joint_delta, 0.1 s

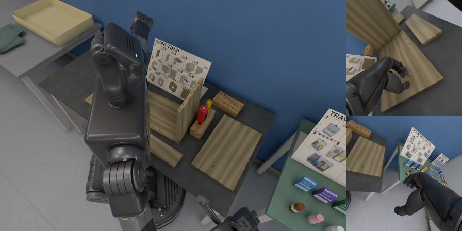R joints 14 47 24 132 71 -107 2, 337 -338 333, 1 0 -100, 90 43 1, 74, tips 15 2 124, 21 91 125, 4 91 125, -12 92 122, -28 94 108. L joints 112 83 127 117 -97 -60 137, -41 387 52, 0 0 -100, -82 57 0, 16, tips 15 -31 124, 24 -62 125, 6 -62 125, -10 -40 66, -21 -39 59. Torso joints 331. Base. Camera 136 -400 1050, 4 56 -83, 100 -7 0

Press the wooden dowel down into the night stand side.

Rt500500500i500500500m500500500r500500500l500500500 L501502500504503502494501t500499500i500500500m500500500r500500499l500500500 B500500500
